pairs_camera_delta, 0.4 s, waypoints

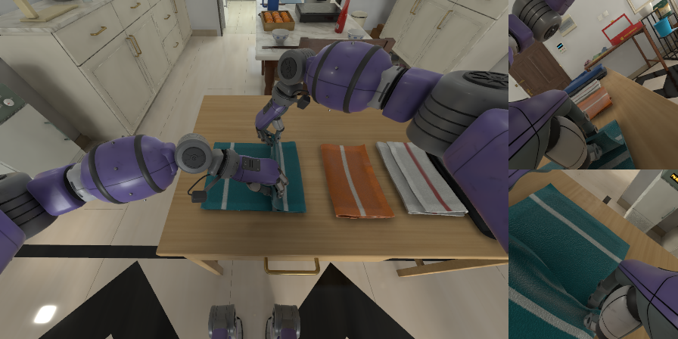R 66 -92 566, 35 55 76, -94 18 30, 0, tips 17 45 121, 22 59 125, 4 58 124, -13 53 121. L 50 61 457, 37 54 76, -93 22 30, 0, tips 15 -45 122, 22 -59 126, 4 -55 125, -12 -50 122. Base. Head 0 54. Camera 1213, 0 -58 -81

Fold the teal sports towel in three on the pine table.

R: position x=+0 y=+1 z=+1 rotation rx=+0.0 ry=-0.9 rz=+0.0 thumb thumb_x=+2 thumb_y=+19 thumb_z=-9 index index_x=-2 index_y=-16 index_z=-6 middle middle_x=+1 middle_y=-7 middle_z=-2 ring ring_x=+0 ring_y=+0 ring_z=+0 | L: position x=+1 y=+1 z=+0 rotation rx=+0.0 ry=-0.7 rz=+1.1 thumb thumb_x=+0 thumb_y=+2 thumb_z=+0 index index_x=-1 index_y=+5 index_z=-2 middle middle_x=+0 middle_y=-1 middle_z=+0 ring ring_x=+0 ring_y=-7 ring_z=+0
